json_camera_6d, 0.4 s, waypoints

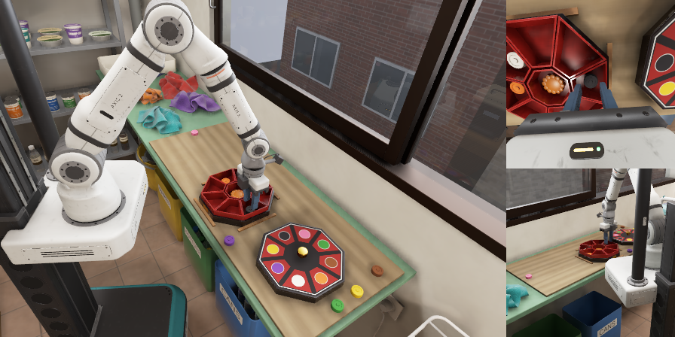R -8 106 1031, -6 79 60, 54 54 -65, 34. Base. Camera 1601, 6 -79 -61
{"arm": {"position": [-0.008, 0.106, 1.031], "rotation": [0.839, -0.286, 0.464, 0.541, 0.536, -0.648], "gripper": 0.034}, "base": [0.000, 0.000, 0.000]}

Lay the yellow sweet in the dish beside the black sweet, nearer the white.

{"arm": {"position": [0.015, 0.099, 1.001], "rotation": [0.806, -0.318, 0.499, 0.588, 0.518, -0.621], "gripper": 0.045}, "base": [0.000, 0.000, 0.000]}
